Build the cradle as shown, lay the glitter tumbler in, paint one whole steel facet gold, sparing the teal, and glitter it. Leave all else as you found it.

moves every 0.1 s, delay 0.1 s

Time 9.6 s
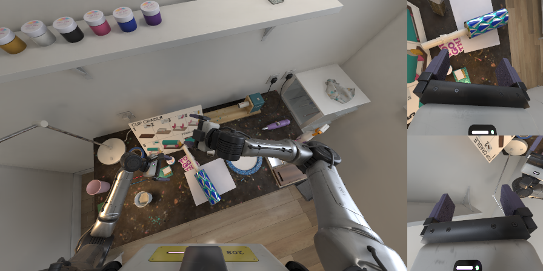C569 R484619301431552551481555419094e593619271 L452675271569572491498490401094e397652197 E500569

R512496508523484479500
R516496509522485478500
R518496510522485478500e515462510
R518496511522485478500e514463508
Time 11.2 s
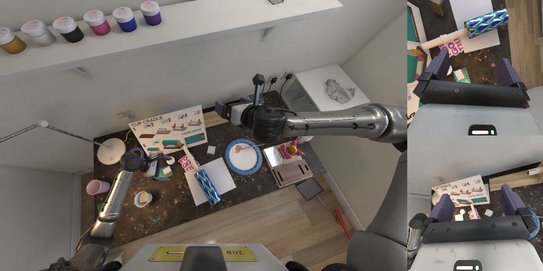C569 R523605321463555575592513536094e618562272 L452675271569572491498490401094e397652197 E500569

R515493507508495488500
R507497503504497494500
hold
hold
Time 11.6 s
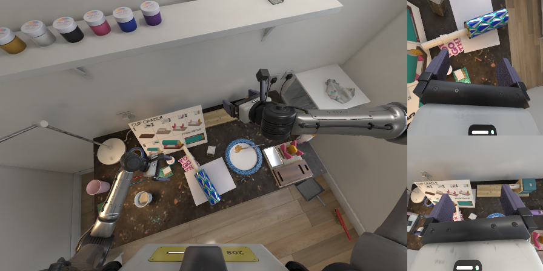C569 R527603323465553577591500542094e620559270 L452675271569572491498490401094e397652197 E500569

hold
B501499501
B503493503
B505484506
B507474509
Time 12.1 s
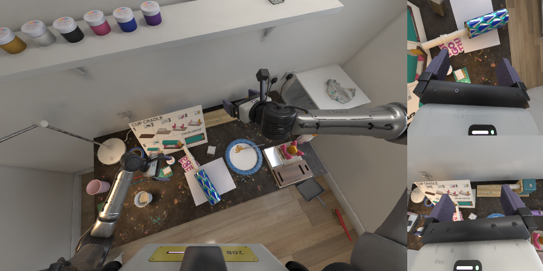C568 R529602328464553577591500542094e623558274 L454674275569572492498490401094e400650201 E500569

B510466512
B513458515
B514451518
B515444521
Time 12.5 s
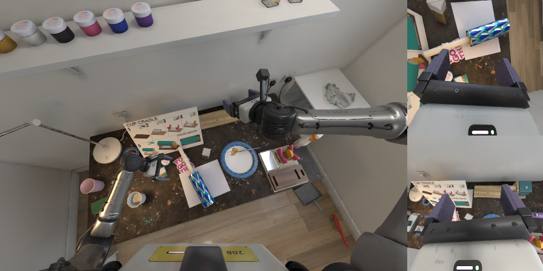C569 R530603328463553576590500543094e627559277 L456675274569572493500490401094e406651199 E500569

B516439523
B516434524
B515431525
B514429526
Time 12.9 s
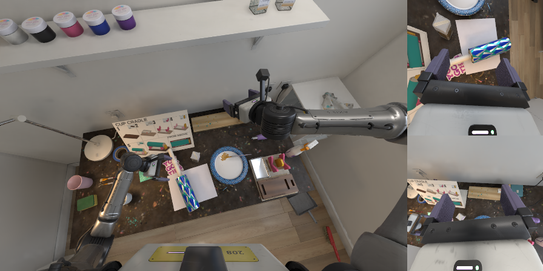C568 R536600329462553576590500544094e634555280 L463672275569572494501490401094e414648199 E500569

B513428526
B512428526
B510429525
B508433524
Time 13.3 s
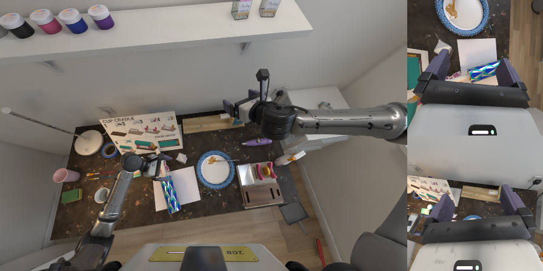C568 R534602327463553576590500543094e629558275 L460674274569572493500490401094e407650199 E500569

B507436523
B506442521
B504448519
B502455516
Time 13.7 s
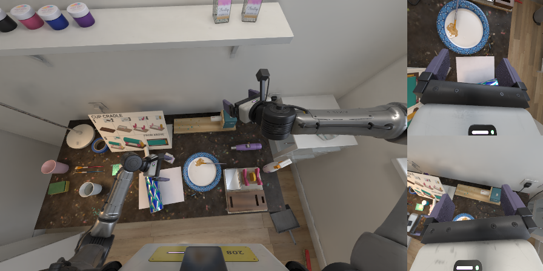C569 R538605328463553576590500543094e634560277 L464677275569572493500490401094e413653199 E500569

B501463513
B501472510
B501481507
B501490504
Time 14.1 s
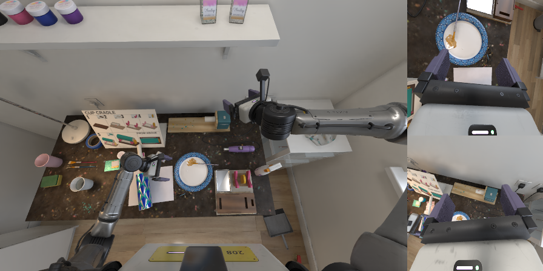C569 R533602326464553577591500542094e627558273 L459674273569572492499490401094e404651199 E500569

hold
hold
hold
hold
